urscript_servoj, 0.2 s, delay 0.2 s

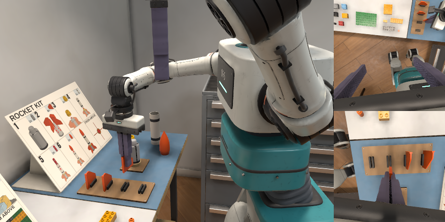R joints 76 33 -80 105 -101 94 6, 436 -117 90, 1 0 -100, 90 -43 1, 2. L joints 144 38 -90 98 -40 114 -109, 301 169 472, 0 0 -100, 0 -100 0, 128. Torso joints 346. Base. Camera 292 736 590, 0 -93 -35, -100 1 -3
servoj([1.3269, 0.5752, -1.4037, 1.8269, -1.7686, 1.6448, 0.0978]) # right
rq_move(251) # right
servoj([2.5082, 0.6719, -1.5749, 1.7175, -0.7054, 1.9823, -1.9029]) # left
rq_move(0) # left
set_torso([0.346])
set_base([0.000, 0.000, 0.0000])

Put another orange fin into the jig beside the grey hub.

servoj([1.3590, 0.8458, -1.3094, 1.9978, -1.6592, 1.7221, 0.3040]) # right
rq_move(255) # right
set_base([0.000, 0.000, -0.0003])
